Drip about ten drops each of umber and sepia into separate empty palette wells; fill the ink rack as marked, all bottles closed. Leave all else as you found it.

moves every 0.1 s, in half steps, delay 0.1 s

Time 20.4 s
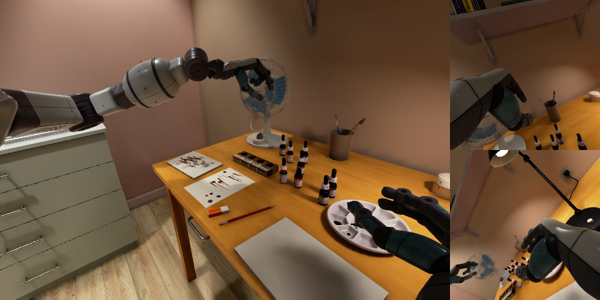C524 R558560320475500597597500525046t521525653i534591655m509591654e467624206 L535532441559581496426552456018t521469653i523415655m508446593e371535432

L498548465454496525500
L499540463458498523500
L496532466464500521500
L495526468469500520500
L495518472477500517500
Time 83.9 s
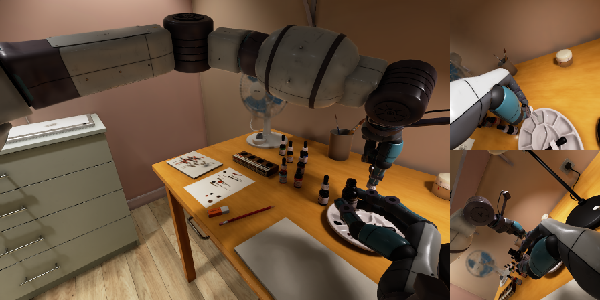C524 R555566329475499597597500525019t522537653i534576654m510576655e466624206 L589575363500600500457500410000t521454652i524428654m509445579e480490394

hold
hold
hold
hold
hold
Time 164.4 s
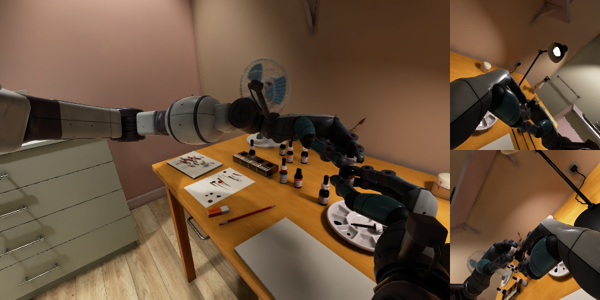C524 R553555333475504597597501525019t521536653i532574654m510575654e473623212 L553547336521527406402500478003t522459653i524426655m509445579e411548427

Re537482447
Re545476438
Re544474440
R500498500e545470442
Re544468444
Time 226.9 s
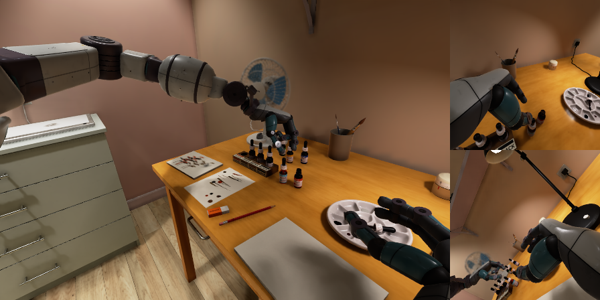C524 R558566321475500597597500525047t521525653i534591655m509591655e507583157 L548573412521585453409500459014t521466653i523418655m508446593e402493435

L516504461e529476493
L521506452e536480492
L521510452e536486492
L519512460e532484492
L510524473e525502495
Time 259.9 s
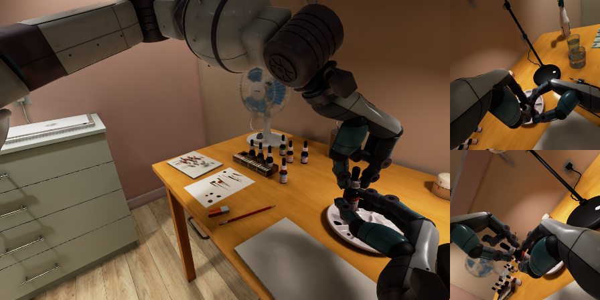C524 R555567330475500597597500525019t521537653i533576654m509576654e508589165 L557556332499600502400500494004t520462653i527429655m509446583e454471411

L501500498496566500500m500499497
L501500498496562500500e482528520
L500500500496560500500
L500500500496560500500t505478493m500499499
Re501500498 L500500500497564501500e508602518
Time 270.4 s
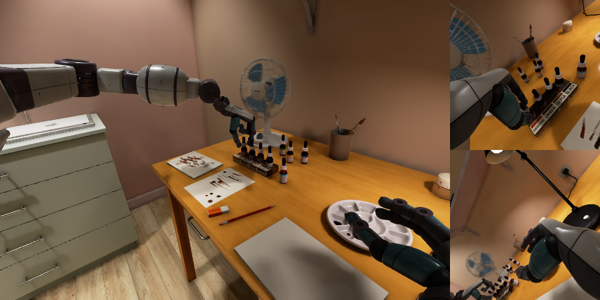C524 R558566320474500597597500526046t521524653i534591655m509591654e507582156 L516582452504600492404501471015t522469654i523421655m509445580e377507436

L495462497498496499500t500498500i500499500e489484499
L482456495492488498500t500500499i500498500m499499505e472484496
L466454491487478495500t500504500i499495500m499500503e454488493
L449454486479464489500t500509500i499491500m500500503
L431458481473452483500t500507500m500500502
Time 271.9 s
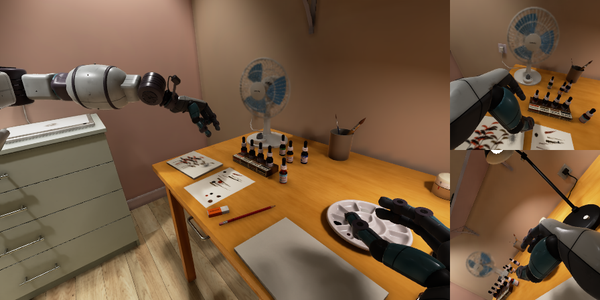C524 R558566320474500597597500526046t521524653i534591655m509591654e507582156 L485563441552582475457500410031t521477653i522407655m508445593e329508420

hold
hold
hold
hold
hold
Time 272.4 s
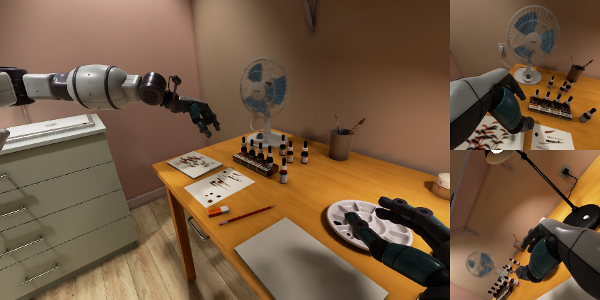C524 R558566320474500597597500526046t521524653i534591655m509591654e507582156 L485563441552582475457500410031t521477653i522407655m508445593e329508421

hold
hold
hold
hold
hold
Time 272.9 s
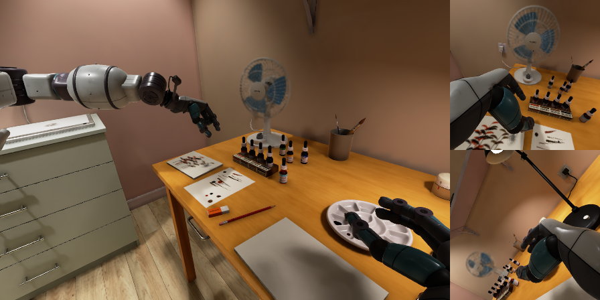C524 R558566320474500597597500526046t521524653i534591655m509591654e507582156 L485563441552582475457500410031t521477653i522407655m508445593e329508421

hold
hold
hold
hold
hold
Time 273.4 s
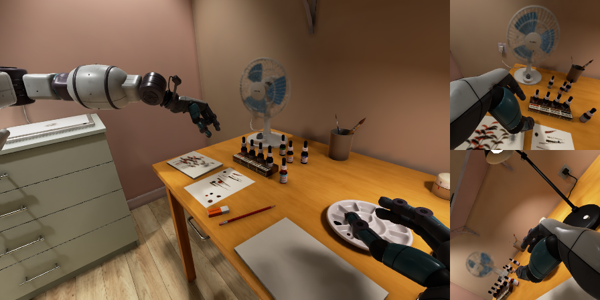C524 R558566320474500597597500526046t521524653i534591655m509591654e507582156 L485563441552582475457500410031t521477653i522407655m508445593e329508421

done
